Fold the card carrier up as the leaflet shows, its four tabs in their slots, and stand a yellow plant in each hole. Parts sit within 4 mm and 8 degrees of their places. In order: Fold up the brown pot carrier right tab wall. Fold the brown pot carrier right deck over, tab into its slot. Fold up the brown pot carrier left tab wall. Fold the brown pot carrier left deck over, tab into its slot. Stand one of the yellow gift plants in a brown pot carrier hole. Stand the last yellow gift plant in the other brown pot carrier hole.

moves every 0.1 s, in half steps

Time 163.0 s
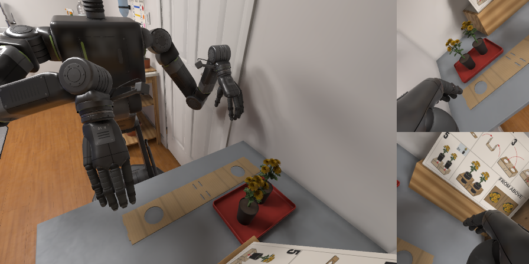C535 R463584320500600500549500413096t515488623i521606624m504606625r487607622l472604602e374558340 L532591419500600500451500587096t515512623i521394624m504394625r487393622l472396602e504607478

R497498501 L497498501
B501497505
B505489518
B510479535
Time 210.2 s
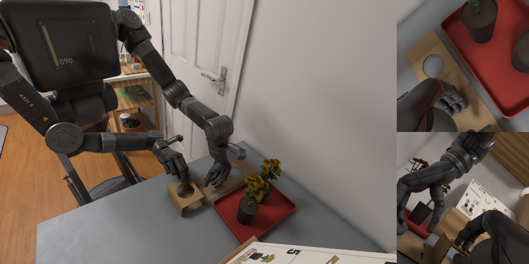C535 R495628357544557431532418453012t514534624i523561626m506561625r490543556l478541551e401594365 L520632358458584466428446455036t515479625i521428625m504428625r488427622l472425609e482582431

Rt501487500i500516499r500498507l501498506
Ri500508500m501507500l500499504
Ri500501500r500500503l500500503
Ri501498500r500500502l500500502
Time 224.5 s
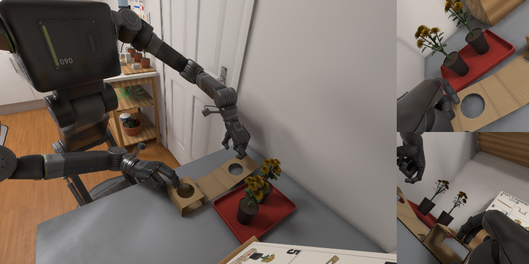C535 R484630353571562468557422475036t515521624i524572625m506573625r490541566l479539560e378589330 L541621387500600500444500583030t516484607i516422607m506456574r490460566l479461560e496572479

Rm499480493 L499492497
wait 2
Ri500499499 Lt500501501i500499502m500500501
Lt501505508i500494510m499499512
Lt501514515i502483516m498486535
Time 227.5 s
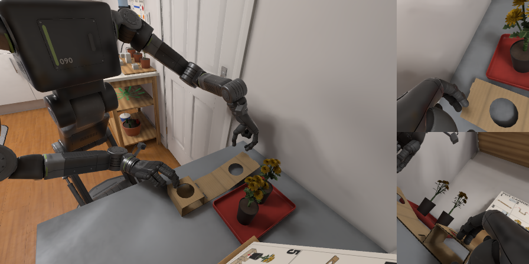C535 R484630353571562468557422475036t515521624i523572626m506572625r490541566l479539560e378589330 L550615394478597490402479504039t515480624i524426625m506426625r490460566l479461560e497573467

L514490508501462509500
L514492509500462511500
L514494509502460511500
Ri500499499m500480493 L514494508502462511500
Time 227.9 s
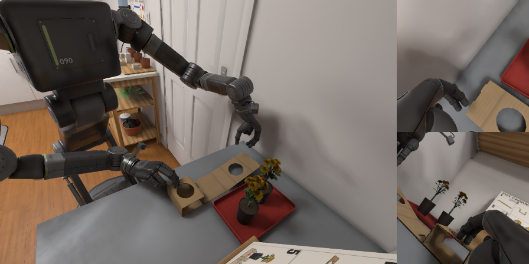C535 R484630353571562468557422475036t515521624i523572626m506572625r490541566l479539560e378589330 L552613395475596484406472481041t515481624i524425625m506425625r490459566l478461560e497572463

L514496508501462513500
L515496510499464515500
L515508510495468518500
L519524512491476522500
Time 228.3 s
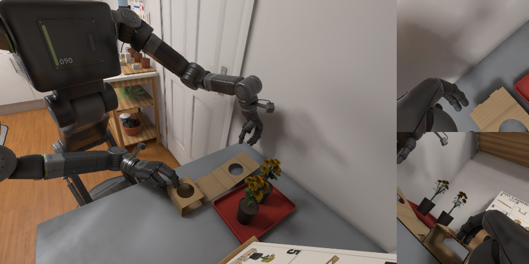C535 R484630353571562467557421475036t515521624i524572625m507572625r490541566l479539560e378589330 L555613397470592476418462456041t515481624i524425625m506425625r490459566l478461560e498571458

L515540510489486524500
L510548506490494520500
Ri500500501 L504552501491498514500
L501558498491500514500
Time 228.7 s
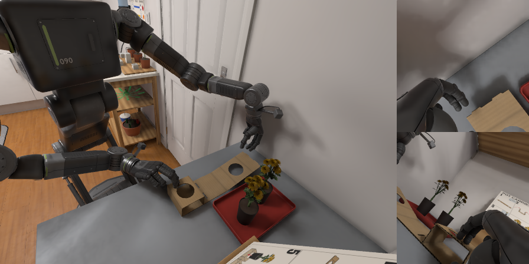C535 R484630353571562467557421475036t515521624i524572625m507572625r490541566l479539560e378589330 L557622399459585467428448454041t515481624i524425625m506425625r490459566l478461560e498570454

Rm499480494 L493556495491502512500
L488546491
L482530487501500498500
Ri501499500 L478516485504498495500e493514508
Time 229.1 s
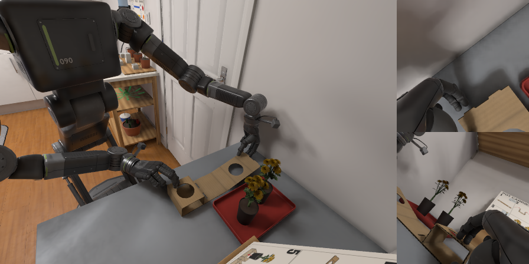C535 R484630353571562467557421475036t515521624i524572626m506572625r490541566l479539560e378589330 L556631398454581464430442457041t515481624i524425625m506425625r490459566l478461560e496572452

L475506482509498486500
L473504481516498476500
Ri500499499 L474504479520498469500
L477506482524498466500
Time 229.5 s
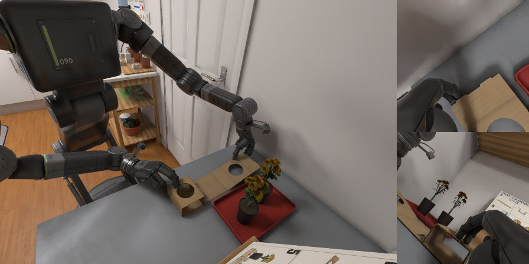C535 R484630353571562467556421475036t515521624i524572626m506572625r490541566l479539560e378589330 L551633395465589470425454452041t515481624i524425625m506425625r490459566l478461560e494576454

L482506487524498466500
Ri499499500 L483506487524498466500
L483508487524498466500
L480508484523498468500
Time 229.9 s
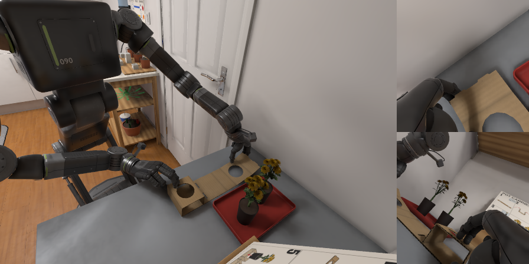C535 R484630353571562467557421475036t515521624i524572625m506572625r490541566l479539560e378589330 L549634393490599487418485445042t515481624i524422625m506425625r490459566l478461560e491579453

L477504482522500470500t500501500i500504500
Rm499480493 L474498479520500471500i499505500
L476492480519498473500i499506500
L479488483516498474500
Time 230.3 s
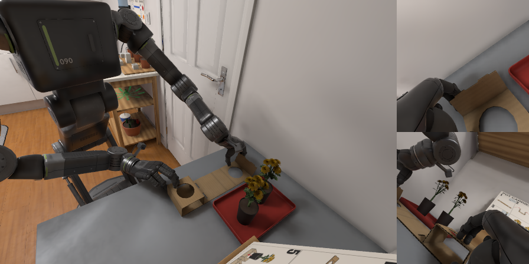C535 R484630353571562467557421475036t515521624i524572625m506572625r490541566l479539560e378589330 L545634391510599501418509444042t515482624i524424625m506425625r490459566l478461560e488582448

L480484484513500483500i500504500
L480482486
L479480483498500506500m501501500
L477482482489500517500m501503500
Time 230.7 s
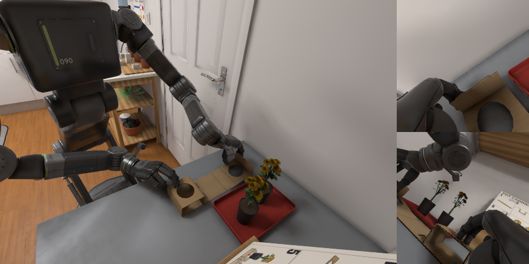C535 R484630353571562467557421475036t515521624i524572625m506572625r490541566l479539560e378589330 L542630389517598505419517444044t515482624i524423626m506422626r490459566l478461560e487582446

L477490482484502526500i499506499e507496509
L479498483482504530500i499507499m500505499
L482506487480504531500i499507499m499506499
L488510491480502531500m499504499
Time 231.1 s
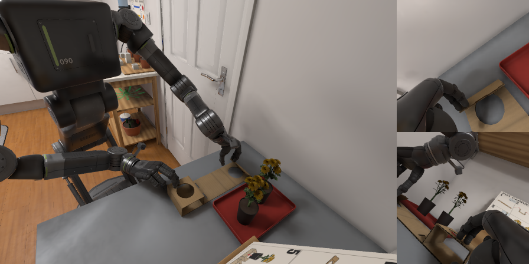C535 R484630353571562468557421475036t515521624i524572625m506572625r490541566l479539560e378589330 L538629385499600493417496445041t515482624i523427625m507425625r490459566l478461560e488582448

L497514497482502530500m500503499
L500518500484502526500i500499500
L502516501488500519500i501496501
L500512500m500501500
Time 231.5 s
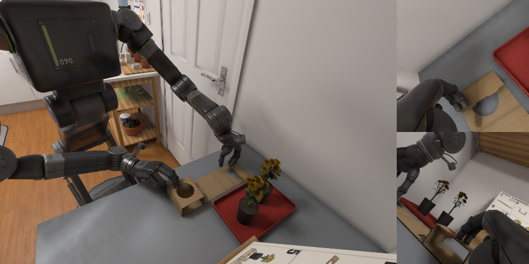C535 R484630353571562468557422475036t515521624i524572625m506572625r490541566l479539560e378589330 L537632385482597482419475447039t515482624i523429625m507427624r490459566l478461560e488582450

L501506498i501495501m500499501
Li501495500m500498501
Li501494500
Rm500480493 L501506498m500497501
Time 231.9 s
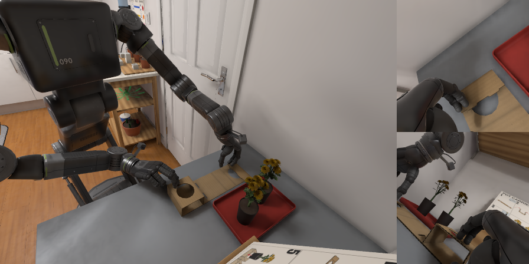C535 R484630353571562468557422475036t515521624i524572625m506572625r490541566l479539560e378589330 L537633385481596481419474447040t515482624i524426625m506427625r490459566l478461560e488582450

Li501495501
Lm500496501
Li500495501m500495501
Ri501499500
hold
L500504500t500503500i501491500m500493501
Ri500499500 L500492500t500508500i501485500m500486501
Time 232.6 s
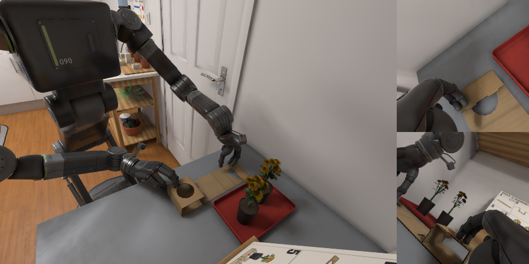C535 R484630353571562467556421475036t515521624i525572625m507572625r490541566l479539560e378589330 L536632385482597481419474447045t515483624i524422625m506424625r490459566l478461560e488582450

L502478501i501485500m500485501
Ri499499500 L509466505i500493500m500488500
L515462510i500503500
Rm498481494 L526464516496502505500i499506500m500499500
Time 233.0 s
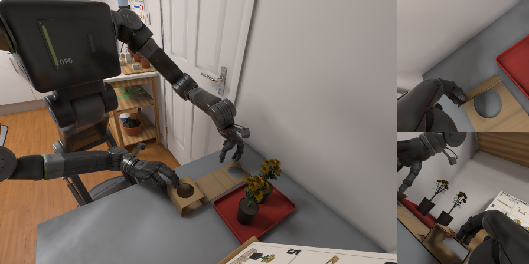C535 R484630353571562467556421475036t515521624i524572625m507572625r490541566l479539560e378589330 L538626386481596481419474447064t515490624i524413625m506409625r490459566l478461560e490581451

L533470519492502510500m500504500
L543480527489502517500i500503500m500507500
L547494529485502522500i500501500m500506500
Rm500481494 L543510523480502529500m500504500
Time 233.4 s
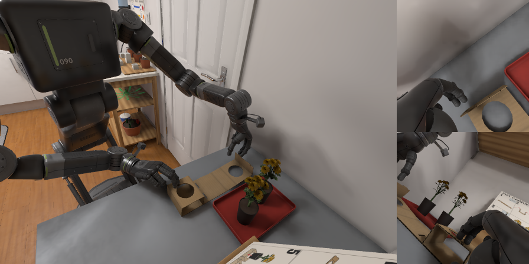C535 R484630353571562468557422475036t515521624i524572625m506572625r490541566l479539560e378589330 L546623391469591473423459451059t515490624i524417625m506416625r490459566l478461560e493577454

L532526512479502533500
L516536502479500533500
L501538496480500531500
L485526488483502521500
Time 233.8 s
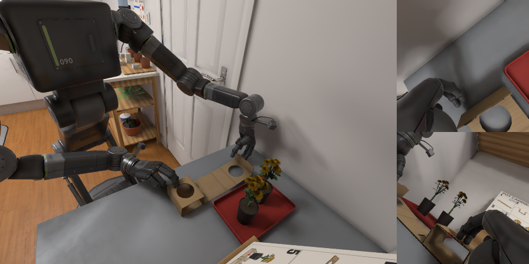C535 R484630353571562467557421475036t515521624i524572625m506572625r490541566l479539560e378589330 L548629391449577461434437459058t515490624i524417625m506417625r490459566l478461560e495575451

L478512485491502514500
L473504481
L475498482499500502500e494508504
L482482487497500503500e501500509
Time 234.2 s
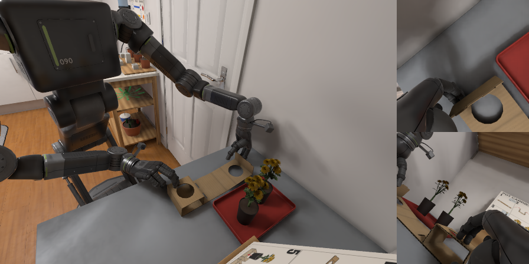C535 R484630353571562467557421475036t515521624i524572625m506572625r490541566l479539560e378589330 L543630388446574459436433462058t515490624i524417625m506417625r490459566l478461560e494576450

L490462494495500509500
L488438491493500512500
L480424486491500514500
L465420474491502512500
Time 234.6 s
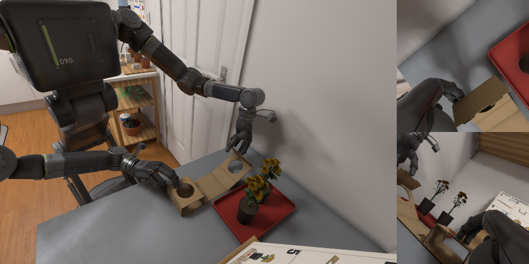C535 R484630353571562467557421475036t515521624i524572625m506572625r490541566l479539560e378589330 L540617386441567455442426466058t515490624i524417625m506417625r490459566l478461560e495574452

L449428465495502509500
L432440453498502506500
L424452447e492510488
L419472443i500501500e499502497
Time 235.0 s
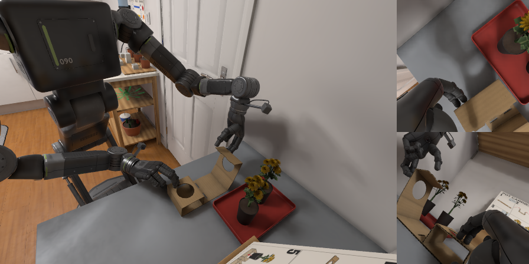C535 R484630353571562467556421475036t515521624i524572625m506572625r490541566l479539560e378589330 L526606377439565454444424467058t515490624i524417625m506417625r490459566l478461560e494576450

L417490442e498502499
L422510446
L429524451
Rm500482495 L441532458
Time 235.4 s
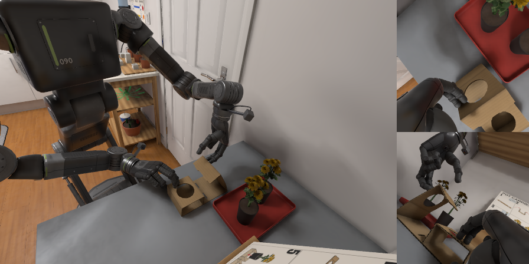C535 R484630353571562467557421475036t515521624i524572625m506572625r490541566l479539560e378589330 L511608367438564455444424468058t515490624i524417625m506417625r490459566l478461560e491578448

Ri501500500 L455532468
L475522482
L497506497
Ri499499500 L531480519
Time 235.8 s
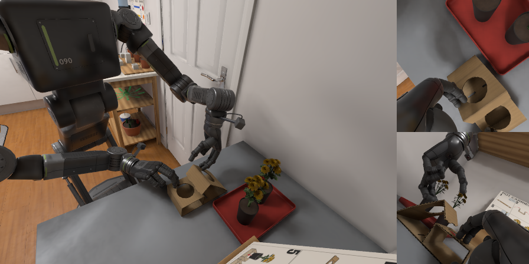C535 R484630353571562467556421475036t515521624i525572626m507572625r490541566l479539560e378589330 L507612364438564455444424468058t515490624i524417625m506417625r490459566l478461560e488581446

Rm498481494 L560458538
L579456552
L582470555
L582490555
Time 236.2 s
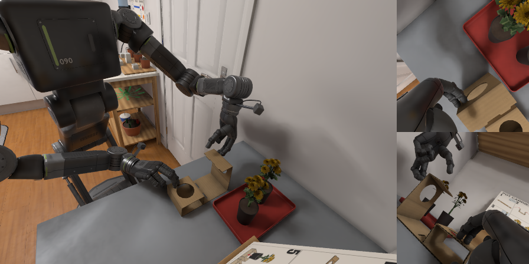C535 R484630353571562468557421475036t515521624i523572626m506572625r490541566l479539560e378589330 L522604374438564455444423468058t515490624i524417625m506417625r490459566l478461560e494575450

L576502553
L546506554
L510502557e504500557
Ri500499499 L478496573e503500593
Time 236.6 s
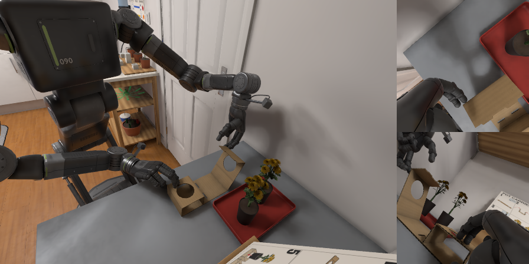C535 R484630353572562468557421475036t515521624i523572626m506572625r490541566l479539560e378589330 L530605386438564454444423468058t515490624i524417625m506417625r490459566l478461560e497573457

L462494582e503488615
L469496559e501488586
L485498522
Ri500499500
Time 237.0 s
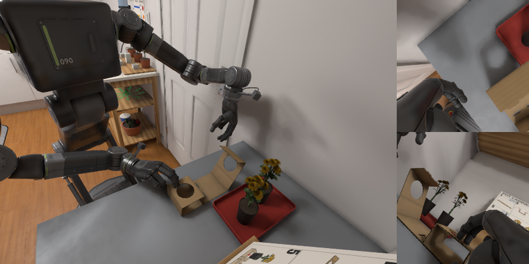C535 R484630353571562467557421475036t515521624i523572625m506572625r490541566l479539560e378589330 L525605396438564454444424468058t515490624i524417625m506417625r490459566l478461560e497571473

hold
hold
hold
L485516499487500495500t500497500i500503500m500503500
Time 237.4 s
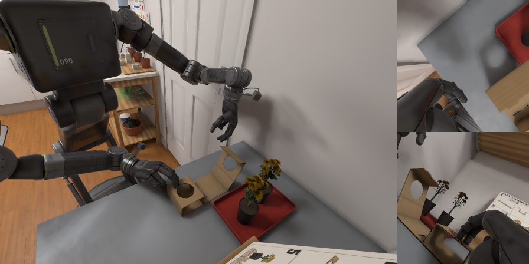C535 R484630353571562467557421475036t515521624i524572625m506572625r490541566l479539560e378589330 L525605396438564455444423468058t515490624i524417625m506417625r490459566l478461560e497571473

Ri500499501m500481494 L469534497471500491500t500491500i500508500m500508500
L449548498454498487500t500498500i500501500m500502500
L442548499444496483500t501488499i500505500m500505499r500500499l501499499
L442544501441492482500t500499500i500502500m500502500r500501500l501500500
